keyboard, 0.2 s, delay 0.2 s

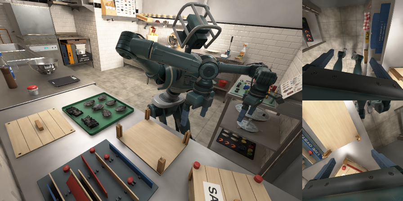R 203 334 447, 0 100 0, 83 0 56, 110. L 523 390 568, 0 100 0, -82 0 -57, 110. Base. Camera 543, 4 51 86, 100 -8 0

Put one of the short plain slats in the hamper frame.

R> a3 r1 s3 k1 e3
